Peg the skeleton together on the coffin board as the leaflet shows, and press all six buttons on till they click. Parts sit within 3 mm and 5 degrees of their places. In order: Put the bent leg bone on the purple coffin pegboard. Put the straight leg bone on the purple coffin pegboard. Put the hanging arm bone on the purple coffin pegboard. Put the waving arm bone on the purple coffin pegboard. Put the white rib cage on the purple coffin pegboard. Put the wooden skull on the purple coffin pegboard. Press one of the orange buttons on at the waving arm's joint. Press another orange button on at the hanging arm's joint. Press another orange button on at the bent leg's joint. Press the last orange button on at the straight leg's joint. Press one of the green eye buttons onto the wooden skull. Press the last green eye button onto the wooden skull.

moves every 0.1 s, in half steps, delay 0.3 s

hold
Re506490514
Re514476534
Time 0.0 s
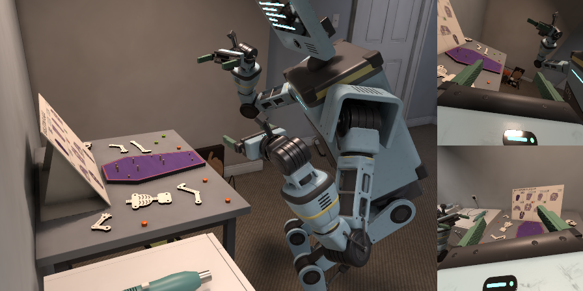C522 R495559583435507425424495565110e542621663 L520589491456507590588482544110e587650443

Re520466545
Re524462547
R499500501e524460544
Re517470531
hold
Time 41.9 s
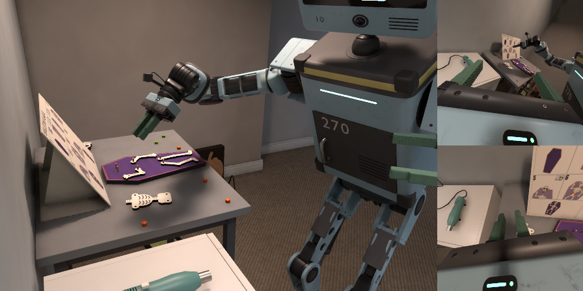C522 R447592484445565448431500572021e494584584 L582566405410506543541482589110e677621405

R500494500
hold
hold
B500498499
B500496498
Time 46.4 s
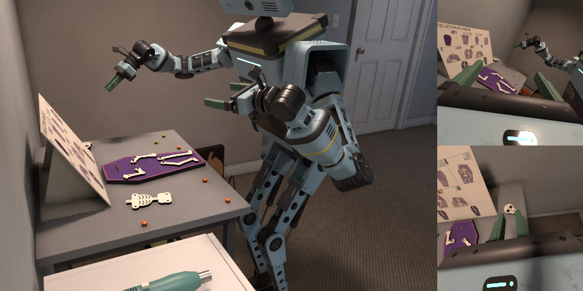C522 R390592611435565462449500586021e460585696 L502565503422506563561482577110e598617481

R550526417500484500500
R555528408501478499500
R558528405501474499500
R558530405500470500500
R558530405499468499500
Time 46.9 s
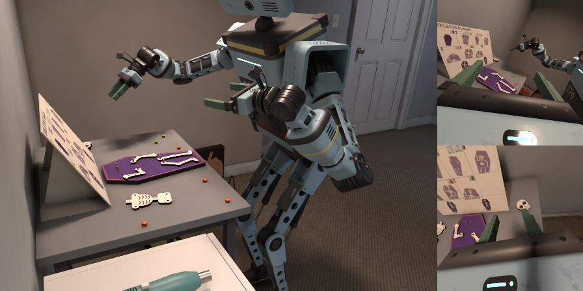C522 R401598593440565455440500580049e457591686 L502565502422506563561482577110e598617481

R558530405499466499500
R558528405500464500500e492514449
R560530404500464500500e492512446
R560528407499464499500
R561530408500462497500
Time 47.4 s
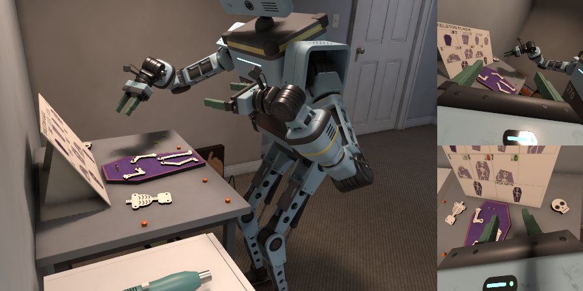C522 R415605570454566440421500561049e456597675 L502565502422506563561482577110e598617481

R561528408500462500500
R560528407500462500500
R558528408499464499500
R560528410499464499500
R561528411500464500500
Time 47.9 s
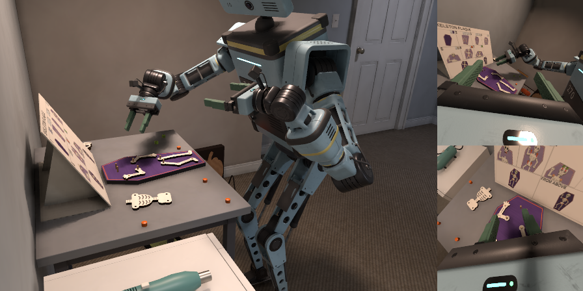C522 R432613544478566429405500530049e454601659 L502565502422506563561482577110e598617481

R560528410500466500500
R558532411499470499500
R555540417499472499500
R551550424500474500500
R541556439500480500500
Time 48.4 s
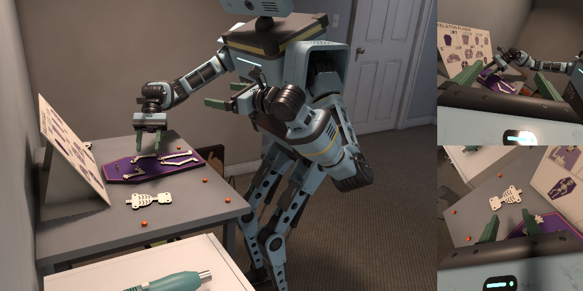C522 R448620520503567425400501497049e456602638 L502565502422506563561482577110e598617481

R531558455500484500500
R520552472500490500500
R511540483500494500500
R504522493
R500508497
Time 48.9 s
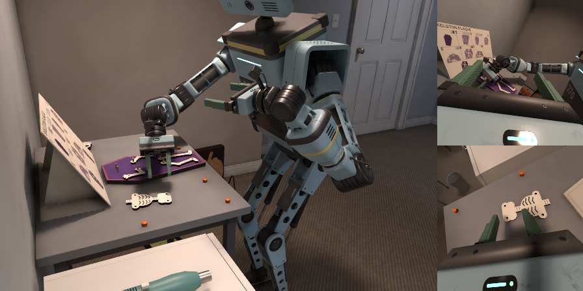C522 R460634503519567428403501476049e462603620 L502565502422506563561482577110e598617481

hold
hold
hold
hold
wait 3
R504508490499500501500
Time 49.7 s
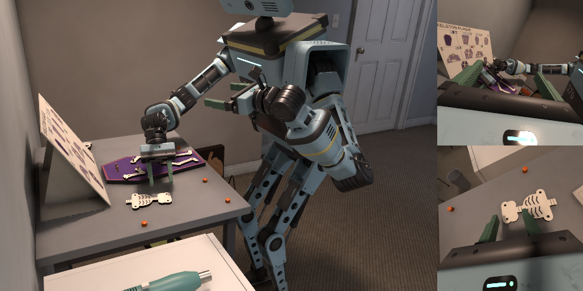C522 R461638501520567428403501475049e465604617 L502565502422506563561482577110e598617481

R510520482497500503500
R511528480497500503500
R507532487
R503530494499500501500
R500526500
R500514500
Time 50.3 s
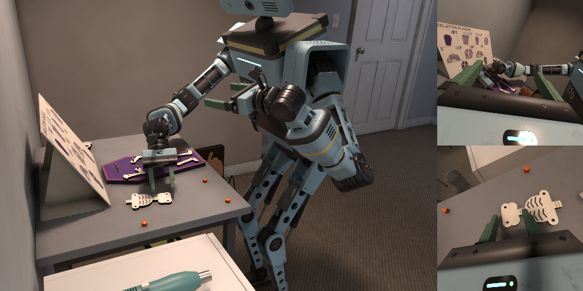C522 R463643498519566427403499475049e467605615 L502565502422506563561482577110e598617481

hold
R500500500
hold
R500500500500500500460
R500500500500500500460
R500500500500500500460
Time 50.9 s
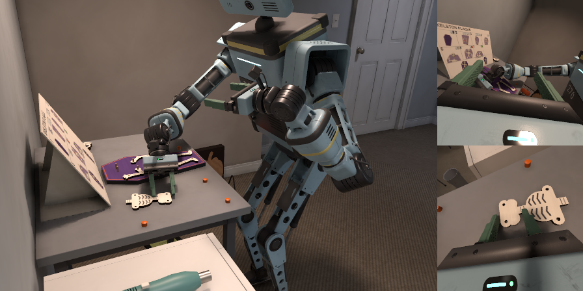C522 R463647497519565427403499475049e469607614 L502565502422506563561482577110e598617481

R500500500500500500490
R500496500500500500490
R500480500500500500490
R500458503
R497434514500498500500
R491422531500494500500
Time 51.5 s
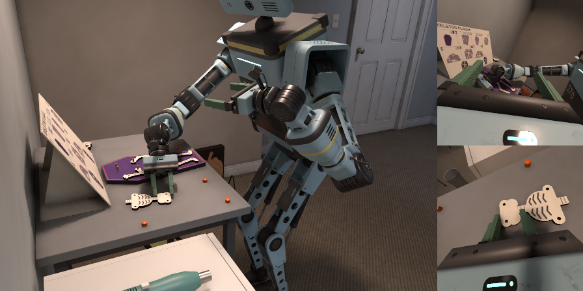C522 R463647497519565427403499475040e469607614 L502565502422506563561482577110e598617481

R487434558500492500500
R484454581499490499500
R480474596499488499500
R480490602500488500500
R478498603500488500500
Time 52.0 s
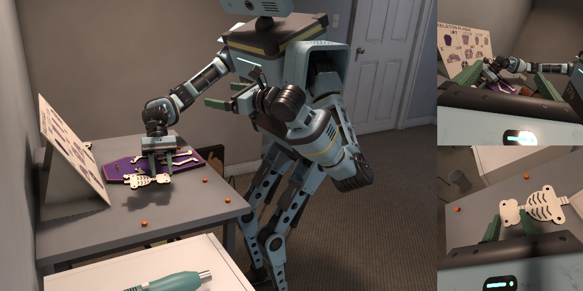C522 R461631504520566427404498472040e462603621 L502565502422506563561482577110e598617481

R480502602501488499500
R478506600501488499500
R478510598500490500500
R481518586499492499500
R484522572499494499500
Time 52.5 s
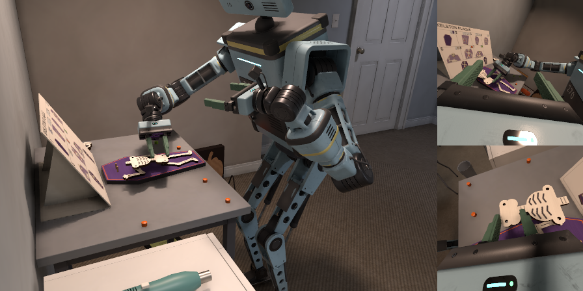C522 R456628531527566430407498462040e456604645 L502565502422506563561482577110e598617481

R489524554500496500500
R491524537
R496516518
R499506507
hold
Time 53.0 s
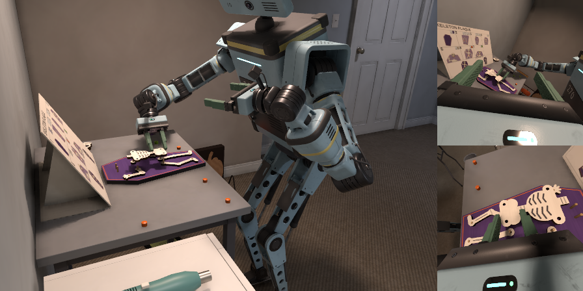C522 R451633552532565431410499456040e457604664 L502565502422506563561482577110e598617481

hold
R499506501500498500500
R497510500
R497512500
R499512501
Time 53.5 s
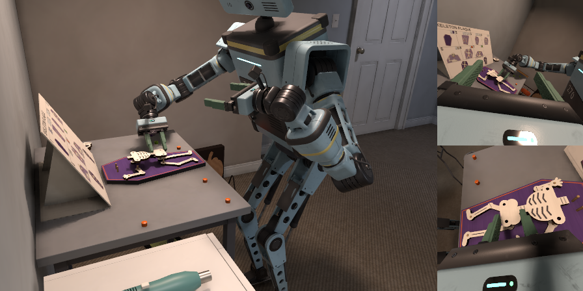C522 R450635555533565432410499456040e458605666 L502565502422506563561482577110e598617481

R499512501
R500510500
R500512500
R500516500501500501500
R500516500
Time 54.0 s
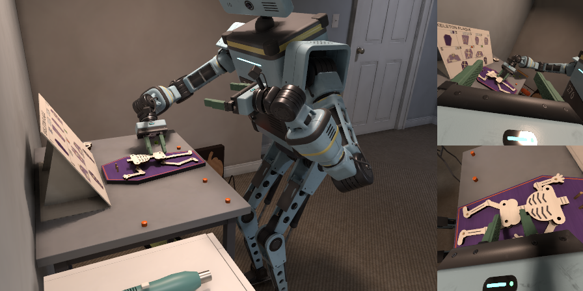C522 R450638555533565432411499455040e459606665 L502565502422506563561482577110e598617481

R500514500
R500510500
hold
hold
R500502500500500500514
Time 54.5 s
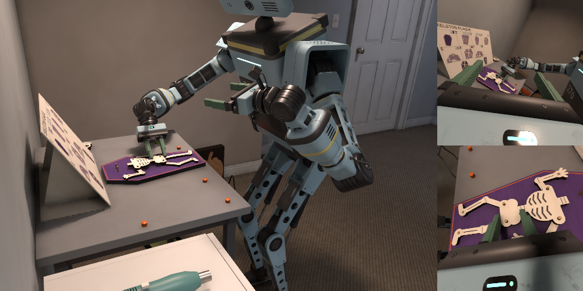C522 R450641555533566432411499455040e459607665 L502565502422506563561482577110e598617481

R500502500500500500509
hold
hold
R500498500
R497478500
R492454503500502500500
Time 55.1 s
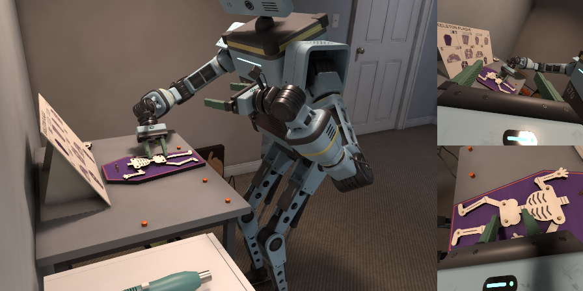C522 R450641555533566432411499455049e460607665 L502565502422506563561482577110e598617481

R470440513500512500500
R445442524500522500500
R421458534500532500500
R408480541500536500500
R402492544501540501500
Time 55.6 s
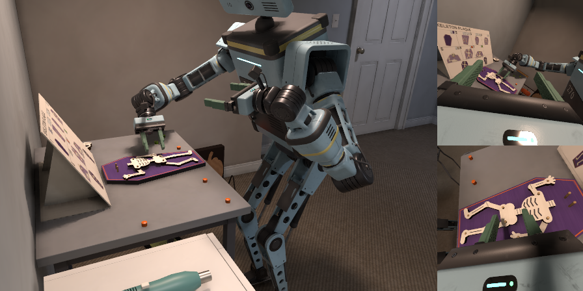C522 R445632557529566430408499461049e458604667 L502565502422506563561482577110e598617481

R401498545503544500500
R399498546500548500500
R399500546500548500500
R401500548501548501500
R401500548501548501500
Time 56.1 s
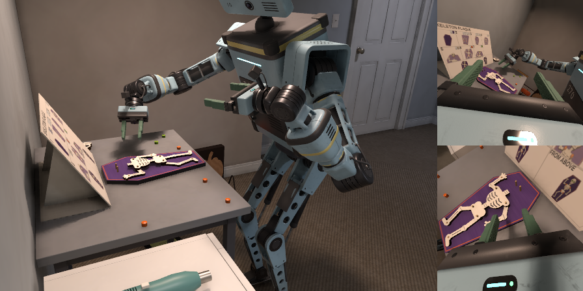C522 R420628568502567425400499497049e457598676 L502565502422506563561482577110e598617481

R402502549501546499500
R402506549501544499500
R405512549500542500500
R412520545501538501500
R424526539501530501500
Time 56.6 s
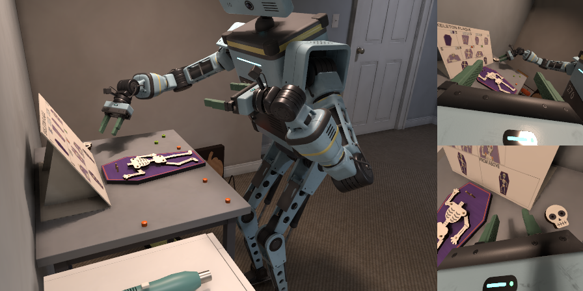C522 R393628580471567432408500540049e457596679 L502565502422506563561482577110e598617481

R438530531500524500500
R455532525500516500500
R470526515501508501500
R484514510501504501500
hold
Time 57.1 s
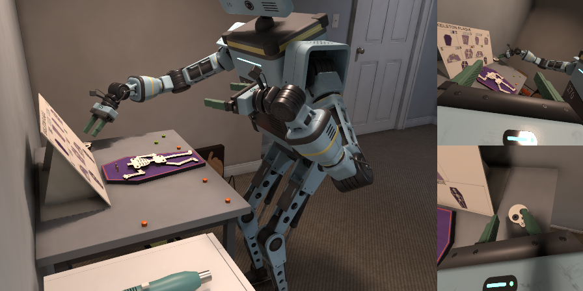C522 R372634591453567443423500564049e456597675 L502565502422506563561482577110e598617481

hold
hold
R494510491501500499522
R487520484
R486524480
R487526484500502500500
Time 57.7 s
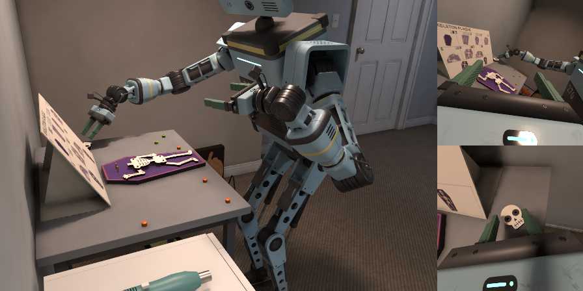C522 R369637592451567445425499566049e455597673 L502565502422506563561482577110e598617481

R492528489
R496530493
R497528497501500499500
R499524499
hold
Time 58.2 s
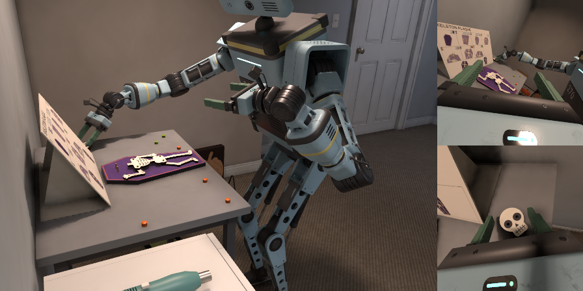C522 R366643588451568446426500567071e454599666 L502565502422506563561482577110e598617481

R500504500
hold
hold
R500500500500500500460
R500500500500500500460
R500500500500500500460
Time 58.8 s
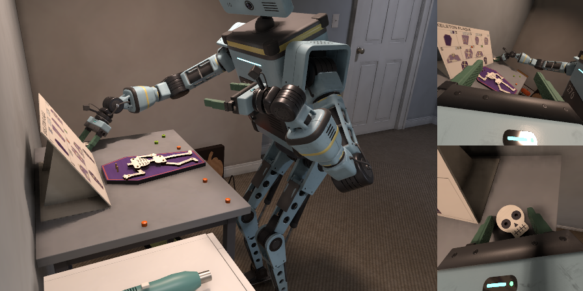C522 R366648588451569446425500567071e454600663 L502565502422506563561482577110e598617481

R500500500500500500460
R500498500500500500490
R500480500500500500490
R501456499500502500490
R503430497500508500500
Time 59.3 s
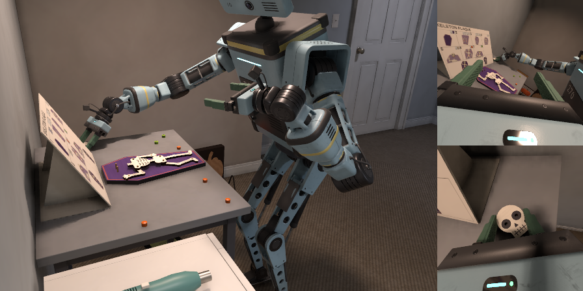C522 R366648588451569446425500567054e454600663 L502565502422506563561482577110e598617481

R507416490500516500500
R521416470500522500500
R537430452500526500500
R551456435501530499500
R560480427501532499500
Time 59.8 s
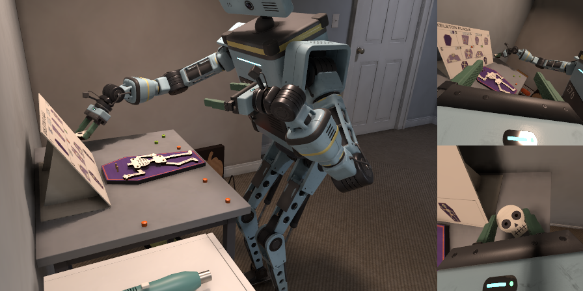C522 R367632586447568450432499573054e453596667 L502565503422506563561482577110e598617481

R564494422500534500500
R565500424500536500500e503516424
R565502424500538500500e495494421
R565502424501538499500e489472415
R564506425501536499500e489460409
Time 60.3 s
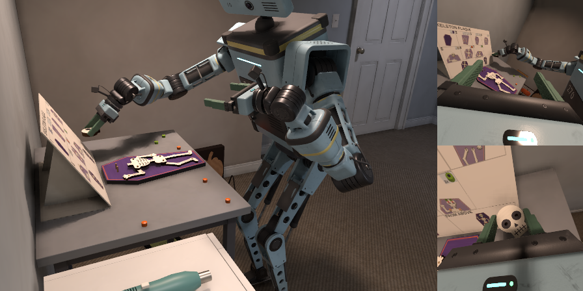C522 R382623569434568468456500590054e453599657 L502565502422506563561482577110e598617481

R565512427500534500500e496460402
R565524429500532500500e507464400
R562532432501530499500e517466398
R553536442501524499500e523472410
R543538452499518499500e527480425
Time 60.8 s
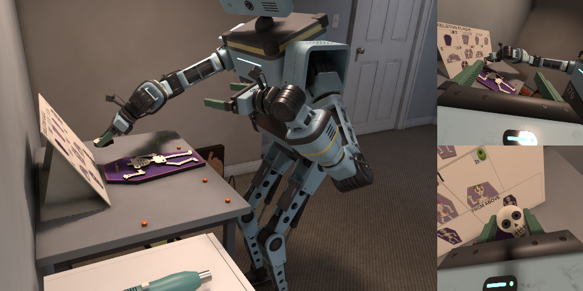C522 R400625549427568491488500599054e451593633 L502565502422506563561482577110e598617481

R530532465499512499500e524484445
R523526475499508499500e519488459
R513516487e509496480
R506504494500500500500e501498493
R500500500
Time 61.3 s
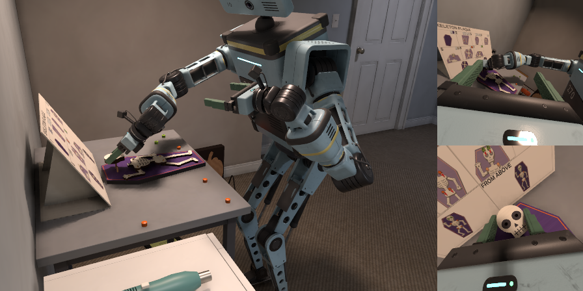C522 R411634535427568505506499600054e457586611 L502565502422506563561482577110e598616481

hold
hold
R500504503
R500508506500502500500e499496501
R500508506e499492499
R500506500e497490497
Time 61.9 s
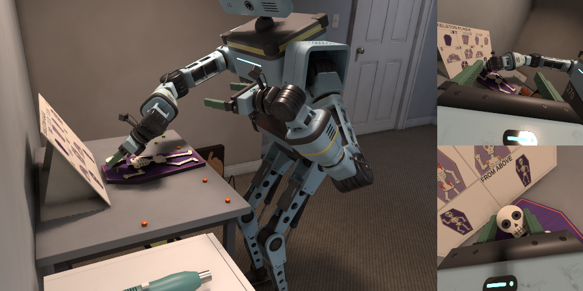C522 R413636534427568505506499600054e458585608 L502565502422506563561482577110e598617481

R501514501500500500500e500494497
R501516501e501498496
R501522501e503500494
R501530501e503504494
R501536501e506506494
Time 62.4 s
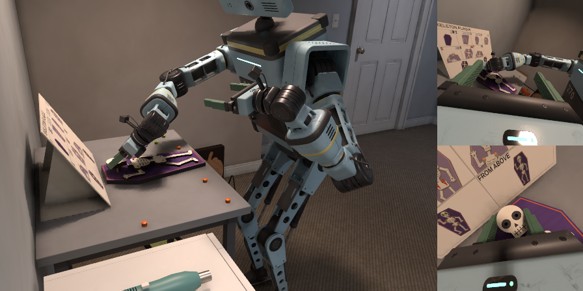C522 R413637535427568505507500600054e458584608 L503565502422506563561482577110e598617481

R501540501e506508494
R500534500500500497500e506508494
hold
hold
hold
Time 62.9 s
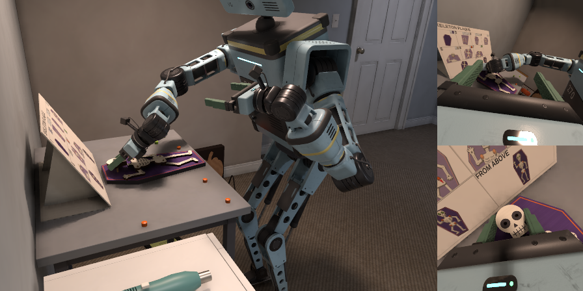C522 R413639535426567505507500600055e458582607 L503565503422506563561482577110e598617481

R500504497e499492496
R500488497500500500500e494476494
R500480497e494476494
R500478497
hold
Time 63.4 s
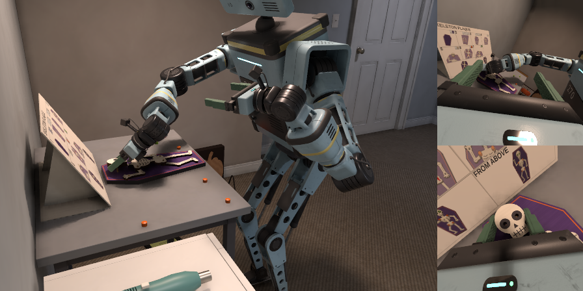C522 R413641535426567505506500600055e458581607 L503565503422506563561482577110e598617481

R500496500
hold
hold
R500502500506496497500
R501506501510492496500
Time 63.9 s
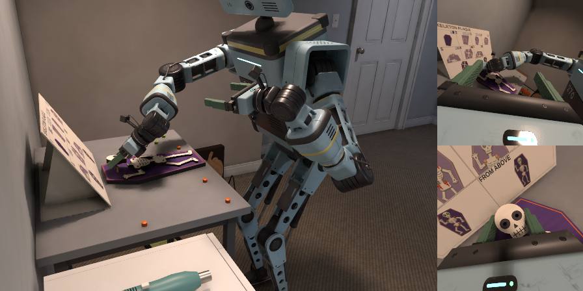C522 R413637535426567505507500600055e457578607 L502565502422506563561482577110e598617481

R501508501511490494500
R501510501511490494500
R499506501507494496500
R500504500
hold
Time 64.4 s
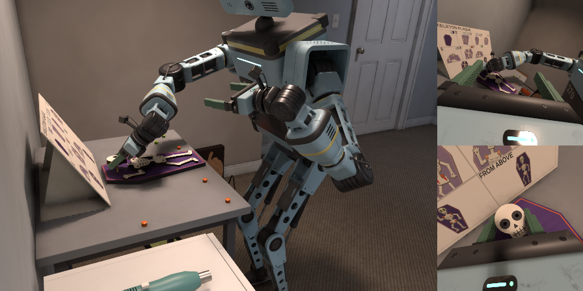C522 R413638535427568505502494600055e457578607 L502565502422506563561482577110e598617481

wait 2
R501502501
R501506501
R500508500
R500508500
R500508500
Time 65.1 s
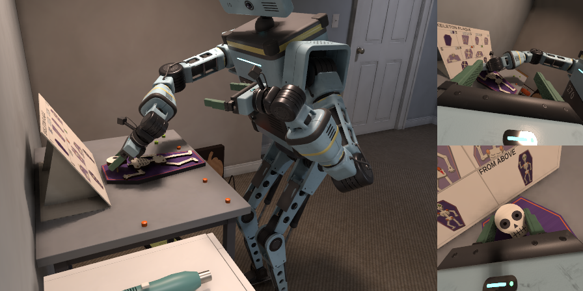C522 R413639535428570506499491600055e457578606 L502565502422506563561482577110e598617481

R500508500
hold
hold
hold
R500504500
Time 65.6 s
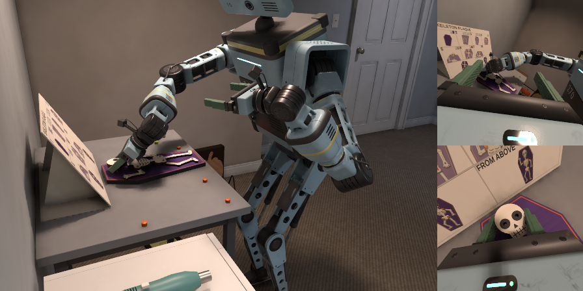C522 R413641535428570506499491600055e458579606 L502565502422506563561482577110e598617481

R500506500
R501506501
hold
hold
R500500500
R500500500501500499515
